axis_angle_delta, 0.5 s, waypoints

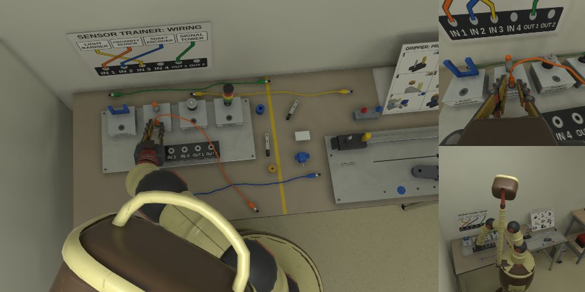R 439 490 93, 79 23 -57, 28 -96 0, 24. Camera 77 146 1485, 25 8 -96, 30 -95 0

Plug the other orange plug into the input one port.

position: -10.8 -4.6 10.5; rotation: -0.17 0.67 0.72 5.0; gripper: 3.2
